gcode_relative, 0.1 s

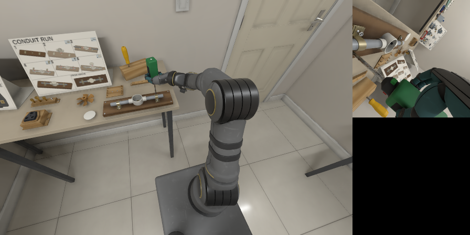R 600 93 166, 96 21 -18, -21 98 0, 36, tips 12 14 104, 19 63 105, 5 63 105. Base. Head -16 53. Camera 11 139 577, 58 -16 -80, -27 -96 0

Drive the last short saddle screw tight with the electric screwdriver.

G91 G1 X-0.2 Y0.0 Z0.9 A0.0 B0.0 C0.0 S21.6
